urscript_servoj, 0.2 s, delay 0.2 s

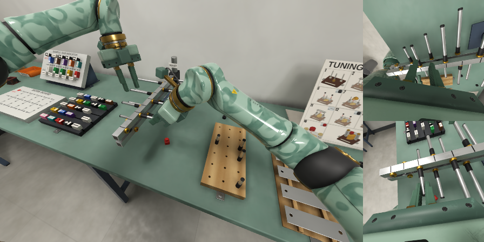R joints 87 -2 -65 87 -130 83 -30, 491 201 142, 3 69 -72, 100 -5 -1, 9. L joints 125 49 -97 75 -111 128 -139, 566 319 203, -13 -21 -97, 85 -53 -1, 28. Torso joints 195. Base. Head 17 43. Camera 212 24 432, 70 22 -68, 29 -96 0
servoj([1.5229, -0.0408, -1.1297, 1.5129, -2.2649, 1.4452, -0.5284]) # right
rq_move(233) # right
servoj([2.1840, 0.8605, -1.6935, 1.3109, -1.9388, 2.2404, -2.4211]) # left
rq_move(190) # left
set_torso([0.195])
set_base([0.000, 0.000, 0.0000])
set_head([0.2990, 0.7502])

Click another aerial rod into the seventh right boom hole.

servoj([1.5304, -0.0874, -1.1383, 1.4559, -2.2701, 1.4271, -0.5306]) # right
rq_move(254) # right
servoj([2.1816, 0.8637, -1.6957, 1.3037, -1.9378, 2.2393, -2.4314]) # left
set_base([0.000, -0.001, -0.0021])
